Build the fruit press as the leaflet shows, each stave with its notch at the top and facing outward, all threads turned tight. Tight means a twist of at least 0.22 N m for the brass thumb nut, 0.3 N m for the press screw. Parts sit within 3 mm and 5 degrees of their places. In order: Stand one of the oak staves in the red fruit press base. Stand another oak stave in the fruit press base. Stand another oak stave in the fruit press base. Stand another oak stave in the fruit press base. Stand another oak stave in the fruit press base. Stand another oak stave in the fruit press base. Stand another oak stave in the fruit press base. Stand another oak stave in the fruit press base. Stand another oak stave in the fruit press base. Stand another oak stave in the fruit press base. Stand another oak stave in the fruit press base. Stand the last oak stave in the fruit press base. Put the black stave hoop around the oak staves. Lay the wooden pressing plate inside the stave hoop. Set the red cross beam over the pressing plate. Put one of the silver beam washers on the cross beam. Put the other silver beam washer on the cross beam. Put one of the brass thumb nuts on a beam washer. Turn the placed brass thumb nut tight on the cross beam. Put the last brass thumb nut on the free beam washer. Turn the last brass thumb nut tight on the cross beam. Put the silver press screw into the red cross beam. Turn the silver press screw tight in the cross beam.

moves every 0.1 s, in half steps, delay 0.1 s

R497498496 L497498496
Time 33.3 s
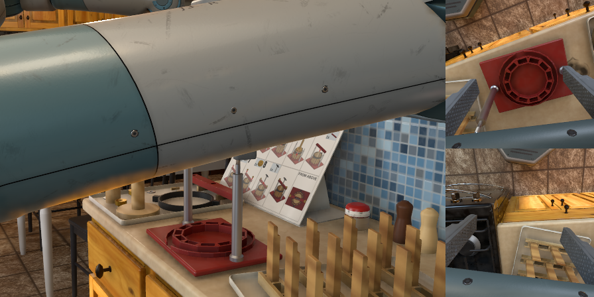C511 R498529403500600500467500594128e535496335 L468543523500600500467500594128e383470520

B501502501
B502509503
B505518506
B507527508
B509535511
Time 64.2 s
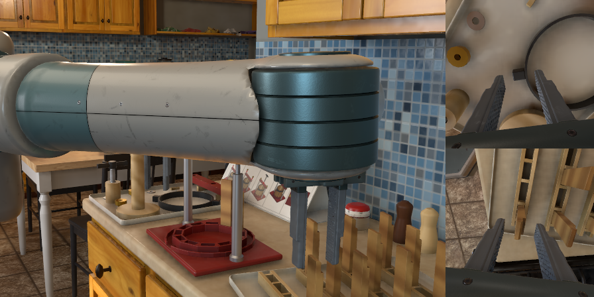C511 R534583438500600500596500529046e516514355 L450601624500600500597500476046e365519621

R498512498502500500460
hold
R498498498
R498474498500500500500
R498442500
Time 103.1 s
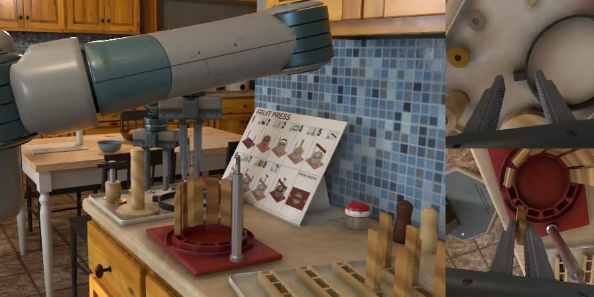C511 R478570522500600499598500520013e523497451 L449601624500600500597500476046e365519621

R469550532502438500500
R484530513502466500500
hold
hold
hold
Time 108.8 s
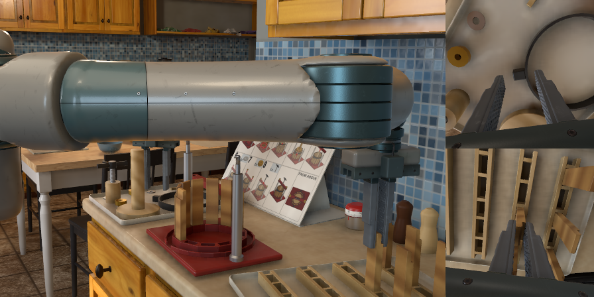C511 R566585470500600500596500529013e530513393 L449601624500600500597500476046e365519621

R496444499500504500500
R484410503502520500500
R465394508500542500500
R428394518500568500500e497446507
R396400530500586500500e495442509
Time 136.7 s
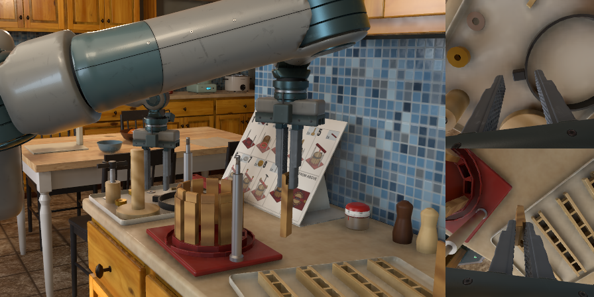C511 R523567509500600500585500447013e527486423 L449601624500600500597500476046e365519621

R381532608
R401550588
R426558564
R455544536
R476526516
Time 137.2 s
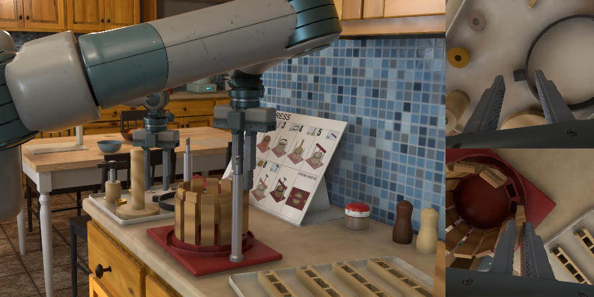C511 R507576524500600500584500446013e524489442 L449601624500600500597500476046e365519621

hold
hold
hold
hold
R502500498
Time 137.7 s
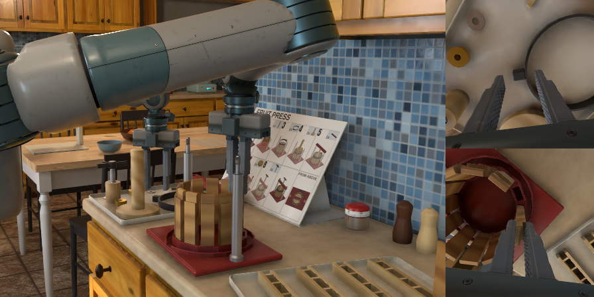C511 R506577525500600500584500447013e524490443 L449601624500600500597500476046e365519621

R503504495
R503510495
R501518496
R499526496
R500530498
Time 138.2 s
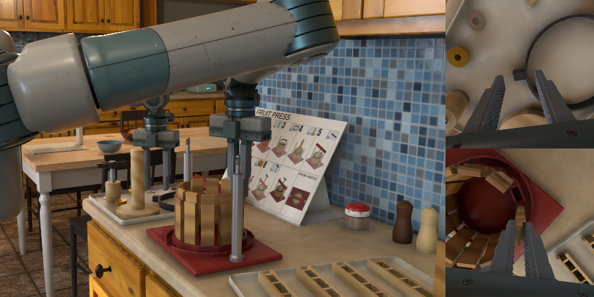C511 R507580525500600500585500447013e524492443 L449601624500600500597500476046e365519621

R498524498
hold
hold
hold
R499502496500500500517
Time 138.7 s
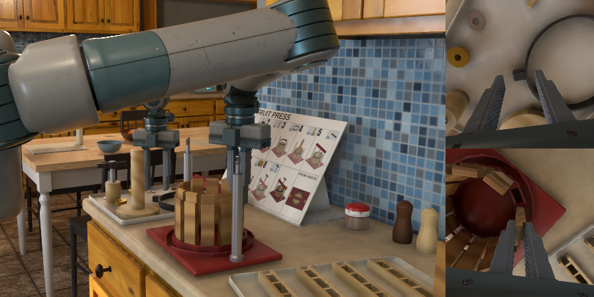C511 R507582525500600500585500447013e525493444 L449601624500600500597500476046e365519621

hold
hold
hold
R499490496500500500516
R499460496
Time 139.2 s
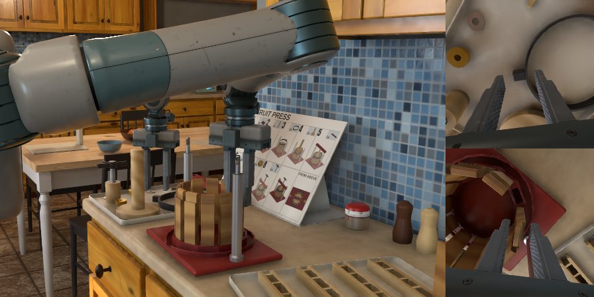C511 R507583525500600500585500447046e525493444 L450601624500600500597500476046e365519621

R503426495
R516398489
R537388477
R570398458500494500500e501456447
R597420437500486500500
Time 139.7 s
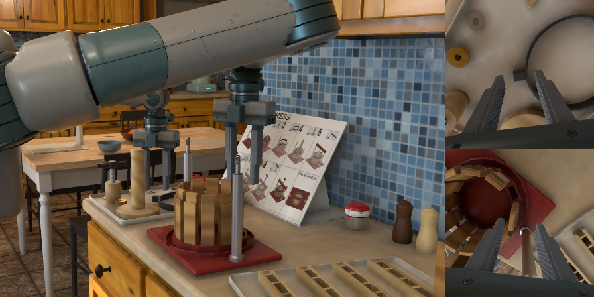C511 R513564522500600500585500448046e524485439 L449601624500600500597500476046e365519621

R610456408500470500500
R608492386500454500500
R591528369500442500500
R573554356500434500500
R560570352500432500500e516552369
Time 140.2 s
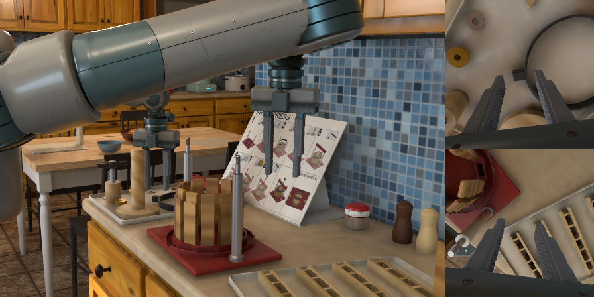C511 R532566499500600501598500479046e528489416 L450601624500600500597500476046e365519621

R557574350500430498500
R569568356498430498500
R586558363498432500500
R611540377498446500500
R632522392500460500500
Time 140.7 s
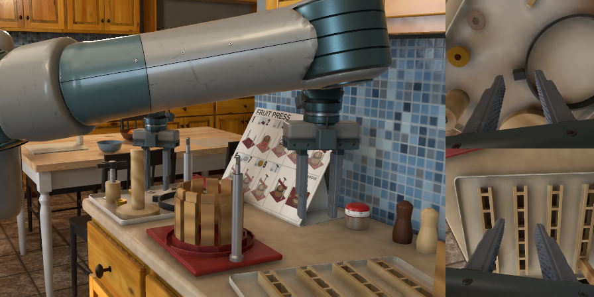C511 R546577475500600500598500519046e529499392 L449601624500600500597500476046e365519621

R647504408500476500500e496520466
R655492421e498510490
R661484432
R660480442
R642486453
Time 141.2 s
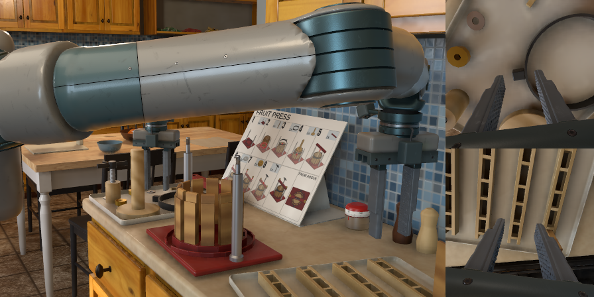C511 R576577460499600501596501529046e529502389 L450601624500600500597500476046e365519621

R616492464
R573498477
R539496489
hold
hold
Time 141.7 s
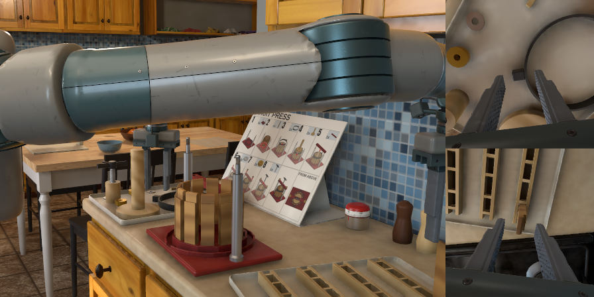C511 R591576455499600500596501529046e530503395 L450601624500600500597500476046e365519621

hold
hold
R498530500
R498558500
R498566500
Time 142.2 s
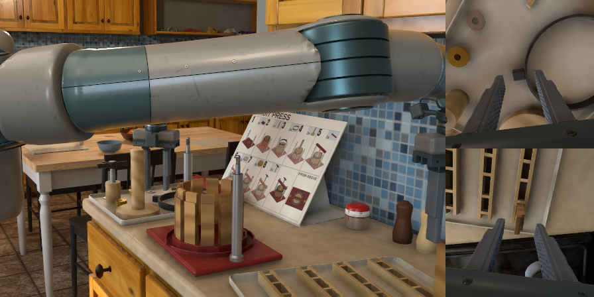C511 R591579455499600500596501529046e530505395 L450601624500600500597500476046e365519621

R500550500500500498460
R498528498500500498460
R498510498500500498466
hold
R497498496
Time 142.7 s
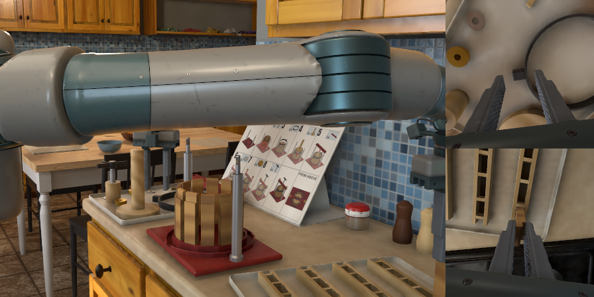C511 R592585455501600500596499529013e531508396 L449601624500600500597500476046e365519621

R498474498
R498446498
R488432502
R469436507
R430462520500504500500e492472479
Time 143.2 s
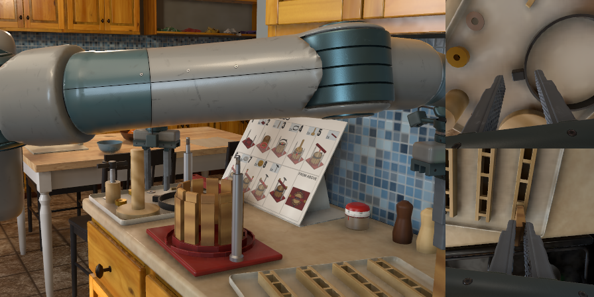C511 R589577456501600500596500529013e530504394 L450601624500600500597500476046e365519621

R392486535500508500500
R361504550500512502500
R344508563500516502500
R339500576501516504500
R343486590500516502500e504480534
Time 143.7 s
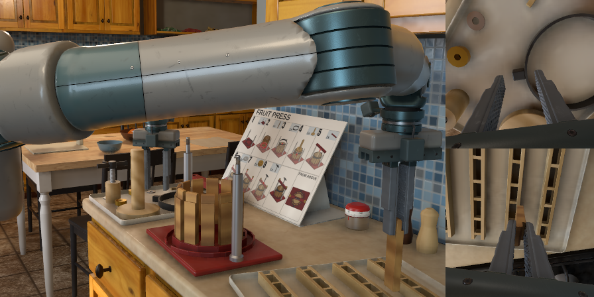C511 R563576467501600499598499521013e528500389 L450601624500600500597500476046e365519621

R358464606502516502500e505464562
R374446617500516502500
R394432630500516502500
R408426638500516502500
R416434646500516502500
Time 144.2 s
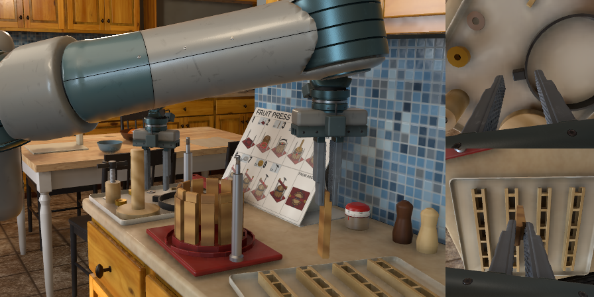C511 R543567489501600499599500511013e529492405 L450601624500600500597500476046e365519621

R416450650502516502500e489466646
R410480651502516500500e483478651
R404510648502516500500e479494650
R400540639502516500500e475510650
R400562629502514500500
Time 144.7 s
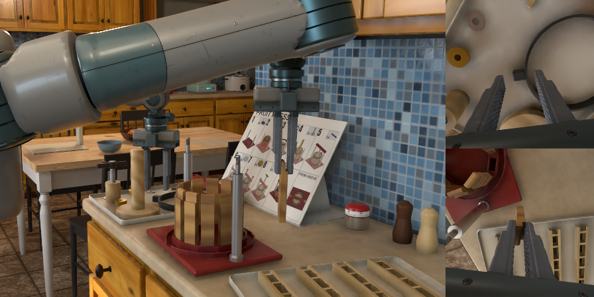C511 R524565521500600499600500499013e526488433 L449601624500600500597500476046e365519621

R413572606
R430572579
R455554546
hold
R491512506
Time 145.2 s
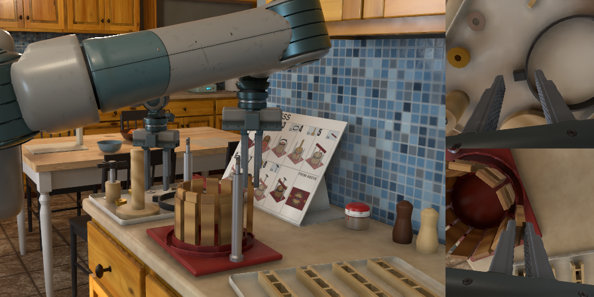C511 R513576534500600500600500496013e522493450 L450601624500600500597500476046e365519621

hold
hold
hold
R486496498500500498500
R475496496
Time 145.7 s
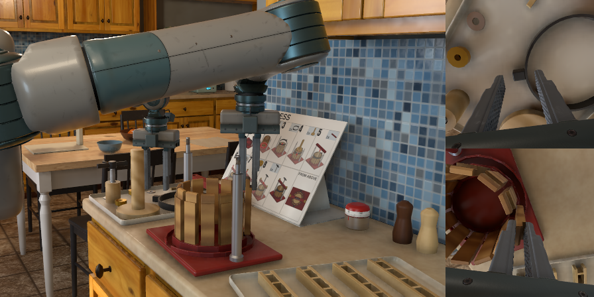C511 R512577534500600500600500496013e522494450 L450601624500600500597500476046e365519621

R475498496
R483504497500500498500
R491510497
R497518496
R499526496
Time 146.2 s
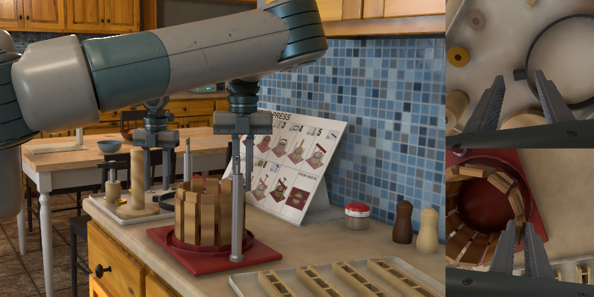C511 R509578534502600500600498496013e522494452 L449601624500600500597500476046e365519621

R499532496
hold
R497514496
hold
hold
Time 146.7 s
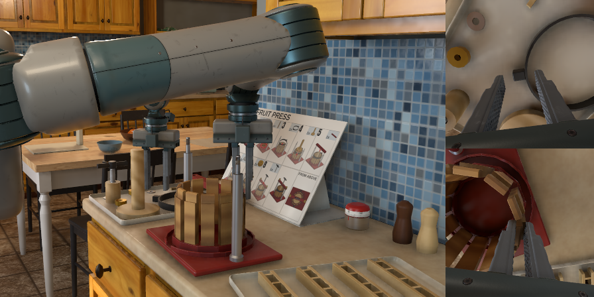C511 R509582534502600500600498496013e522496452 L449601624500600500597500476046e365519621

hold
hold
R500504498500500500517
hold
hold
R499498496
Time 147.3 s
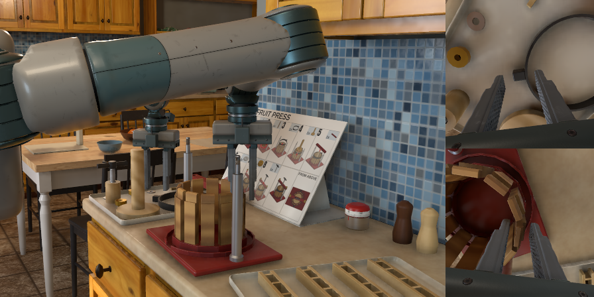C511 R509583534502600500600498496030e522496452 L450601624500600500597500476046e365519621

R499478496 L499508496
R499444496 L499528494
R504410487500492502514 L501542494
R515388469500480502500 L499540496
R528384440500468502500 L500528498
